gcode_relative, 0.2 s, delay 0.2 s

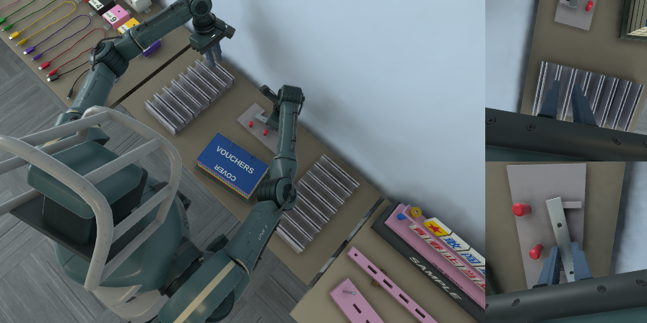R 582 11 786, -3 10 -99, 98 21 -1, 18. L 552 267 931, -1 -26 -97, -100 -1 1, 20. Base. Camera 119 -219 1807, 26 20 -95, 69 -72 4

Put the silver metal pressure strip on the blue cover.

T1 G91 G1 X-0.5 Y0.2 Z27.7 A0.0 B0.0 C0.0 S0.0
T2 G91 G1 X-0.5 Y0.7 Z-0.2 A2.0 B-0.6 C-5.5 S19.7
